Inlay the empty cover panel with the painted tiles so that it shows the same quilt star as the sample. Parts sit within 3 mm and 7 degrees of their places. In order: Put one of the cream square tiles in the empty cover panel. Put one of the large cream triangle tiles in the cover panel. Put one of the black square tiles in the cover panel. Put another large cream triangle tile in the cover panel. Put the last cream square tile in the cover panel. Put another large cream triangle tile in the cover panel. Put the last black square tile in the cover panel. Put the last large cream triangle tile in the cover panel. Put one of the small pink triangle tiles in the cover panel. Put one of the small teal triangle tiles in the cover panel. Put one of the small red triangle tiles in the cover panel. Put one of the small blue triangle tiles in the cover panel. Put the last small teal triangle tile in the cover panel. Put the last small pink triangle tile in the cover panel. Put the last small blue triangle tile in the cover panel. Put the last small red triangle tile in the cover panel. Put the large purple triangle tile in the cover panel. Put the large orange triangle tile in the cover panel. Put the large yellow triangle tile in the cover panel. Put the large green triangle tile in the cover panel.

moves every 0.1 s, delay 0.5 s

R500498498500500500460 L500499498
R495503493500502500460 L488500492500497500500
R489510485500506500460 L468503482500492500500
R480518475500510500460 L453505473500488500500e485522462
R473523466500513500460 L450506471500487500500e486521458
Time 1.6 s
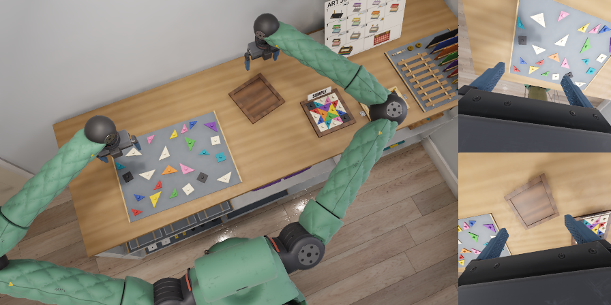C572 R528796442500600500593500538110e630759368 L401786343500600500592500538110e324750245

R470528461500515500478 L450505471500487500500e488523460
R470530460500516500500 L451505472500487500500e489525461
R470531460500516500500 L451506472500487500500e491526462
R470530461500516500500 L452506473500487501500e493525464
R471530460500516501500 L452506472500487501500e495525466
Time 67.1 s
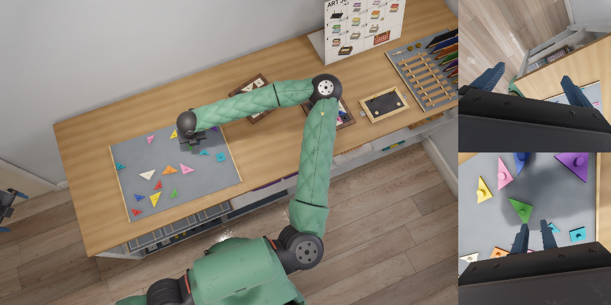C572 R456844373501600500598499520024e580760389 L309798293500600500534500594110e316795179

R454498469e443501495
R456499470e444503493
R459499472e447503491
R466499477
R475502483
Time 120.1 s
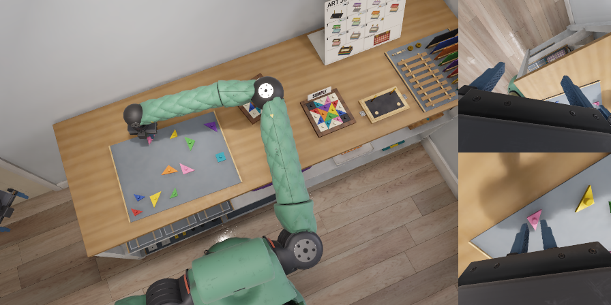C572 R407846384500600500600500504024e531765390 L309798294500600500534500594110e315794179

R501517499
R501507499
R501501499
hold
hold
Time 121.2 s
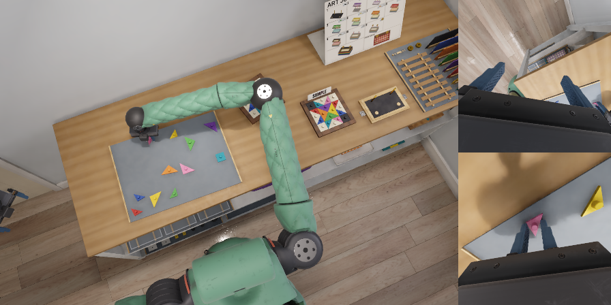C572 R407853384500600500600500504024e531768391 L309798293500600500534500594110e316795179

R502497500
R502489500
R503480500
R513478503500503500500
R526482508500507500500
R541489513500511500500e532493503
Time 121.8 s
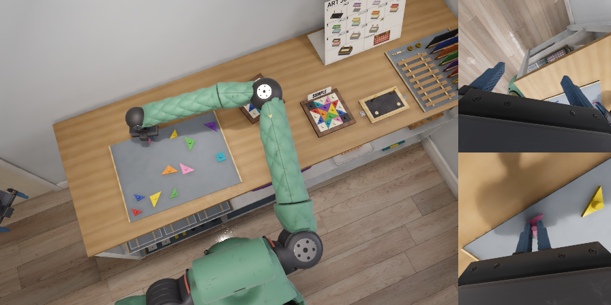C572 R407853384500600500600500504011e531768391 L309798293500600500534500594110e316794179

R551495517500514500500e543495504
R556497519500516500500e546497503
R557498519500516500500e547499502
R556499518500515499500e546500500
R555498519500515499500e546502499
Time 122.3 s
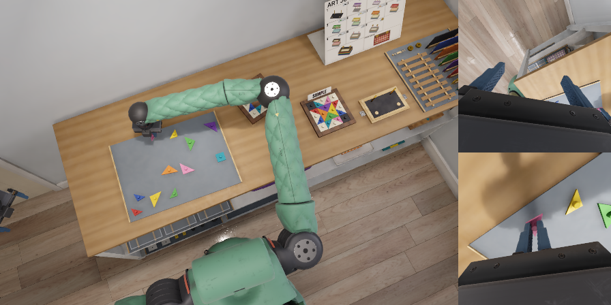C572 R414845386500600500600500497011e537764391 L309798293500600500534500594110e316794179

R554499518500515500500e545503497
R556499518500516500500e547503495
R556499518500516500500e546503493
R555498519500515500500e544504492
R555498519500515500500e545505490
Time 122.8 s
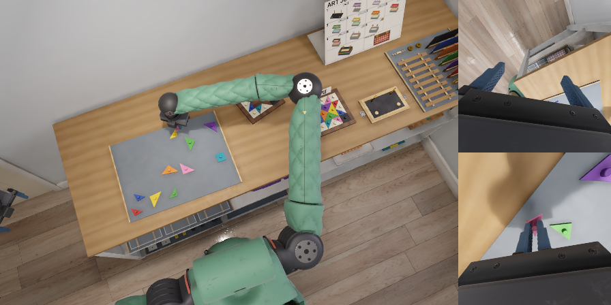C572 R445844397500600500595500468011e569761391 L309798293500600500534500594110e316795178

R556499518500515499500e543507489
R556499518500516499500e544507487
R555499518500515500500e541508486
R556499519500515500500e540509485
R556498519500515500500e539510484
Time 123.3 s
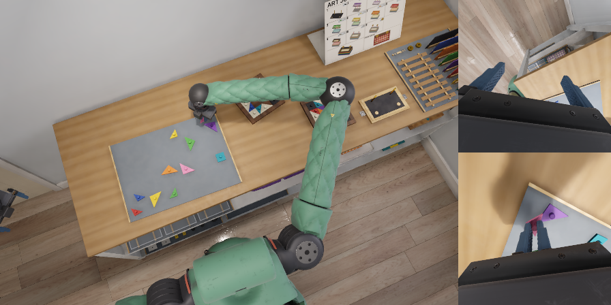C572 R470844405499600500584501445011e591761387 L309798293500600500534500594110e316795178

R557498519500516499500e538511483
R555499518500515499500e535512483
R555499518500515500500e533512482
R555499518500515500500e533512481
R551499517500514500500e529511482
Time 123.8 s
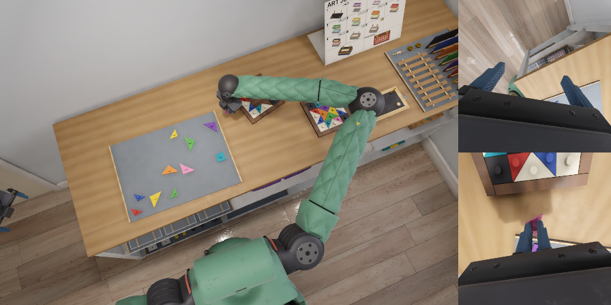C572 R499844415500600500566500424011e616765379 L309798293500600500534500594110e316795178

R544500515500512499500e522510486
R532504511500509499500e514508491
R521509506500506500500e507507496
R511506503500503500500
hold
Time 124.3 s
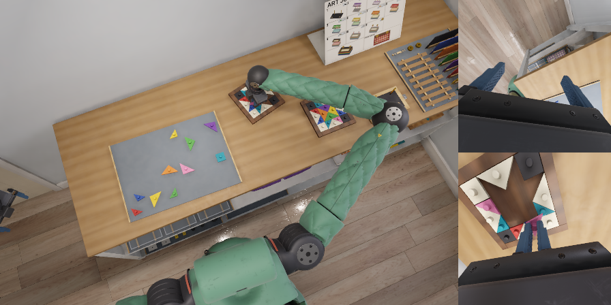C572 R529844425500600500541500409011e640772366 L309798293500600500534500594110e316795178

hold
hold
R501506499
R501512499
R501513499
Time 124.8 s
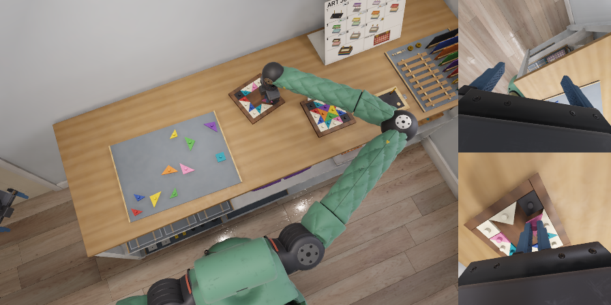C572 R539847428500600500532500405011e646775362 L309798293500600500534500594110e316795178

R501508499
R503504498
R505502497
R505501497
R503500498500501500510
R501500499500501500506
